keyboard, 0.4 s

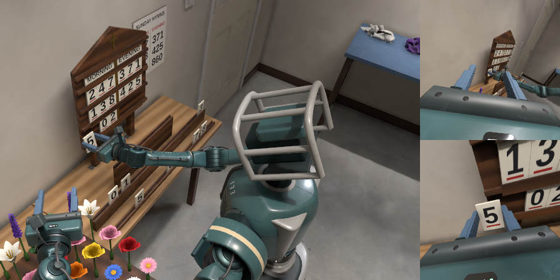R -312 977 981, -86 17 48, 48 0 88, 49. L -267 734 545, -23 3 97, 97 0 23, 62. Base. Camera 1212, 9 68 73, 99 -13 0

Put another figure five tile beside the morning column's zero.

R> a8 w5 x6
